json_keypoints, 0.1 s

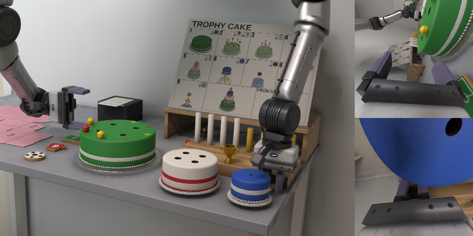R -274 -306 14, 0 0 -100, 65 76 0, 17. L 148 96 110, -64 -77 0, 0 0 -100, 94. Base. Camera -1219 235 465, 92 -29 -26, -29 -96 4
{"right": {"points": [-273.9, -305.7, 133.9, -286.0, -319.6, 13.9, -261.9, -291.7, 13.9]}, "left": {"points": [225.4, 188.5, 110.4, 148.4, 96.4, 53.4, 148.5, 96.4, 167.4]}, "base": [0.0, 0.0, 0.000]}

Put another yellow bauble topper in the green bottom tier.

{"right": {"points": [-273.0, -304.5, 155.9, -284.7, -317.9, 35.9, -261.4, -291.1, 35.9]}, "base": [-0.1, -0.1, 0.000]}
